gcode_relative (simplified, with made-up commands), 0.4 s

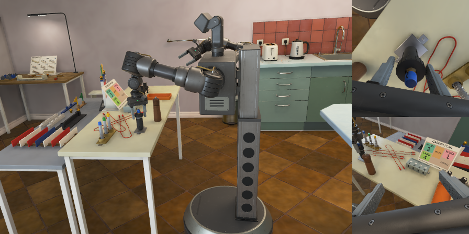R 330 -521 330, 79 44 -42, 58 -74 32, 110. L 519 6 96, 0 -1 -100, 81 59 0, 61. Base. Camera -52 1531 682, 21 -91 -35, -98 -20 -6

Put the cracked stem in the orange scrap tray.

T2 G91 G1 X-0.4 Y0.1 Z-1.6 A0.0 B0.0 C-47.5 S60.9
